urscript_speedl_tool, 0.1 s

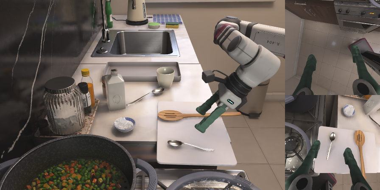R 161 420 594, -56 82 12, 21 0 98, 70. L 672 212 109, -30 91 -28, -44 13 89, 100. Camera 542, -1 50 87, 100 1 0

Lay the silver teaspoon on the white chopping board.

halt
